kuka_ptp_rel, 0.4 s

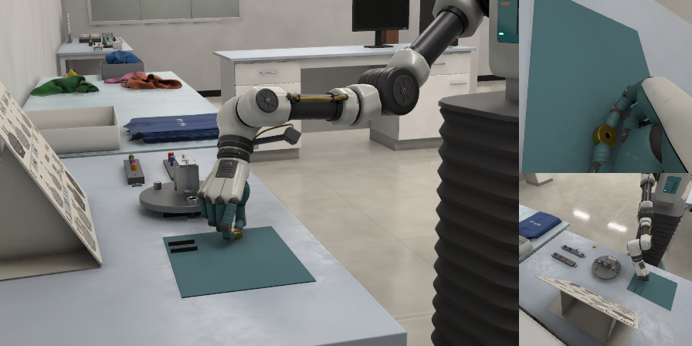R joints 51 -12 47 18 -69 -46, 655 -33 3, 0 0 -100, 64 77 0, 8, tips 18 30 106, 18 64 108, 6 44 67, -10 40 59, -21 40 53. Torso joints 327. Base. Camera 1051 1013 407, -38 -89 -25, -92 40 -2

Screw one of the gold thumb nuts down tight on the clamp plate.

PTP_REL {A1 -0.81, A2 -0.36, A3 6.54, A4 -1.73, A5 -4.74, A6 3.54}
GRIP(0.0)
SET_middle({middle_x 0.0, middle_y 0.0, middle_z -2.4})
SET_ring({ring_x 0.9, ring_y 1.0, ring_z -1.4})
SET_little({little_x -0.3, little_y 0.6, little_z -1.1})
